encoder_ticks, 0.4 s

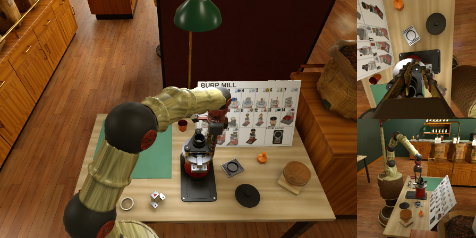R joints 68 8 26 88 0 58 53, 239 -525 237, 0 0 -100, -86 51 0, 29. Torso joints 144. Base. Camera -230 -119 1084, 59 -31 -75, -47 -88 -1
2824,2135,2346,3050,2045,2706,2649,29,144,0,0,2048

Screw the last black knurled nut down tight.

2825,2137,2346,3049,2044,2708,2647,18,144,0,0,2048
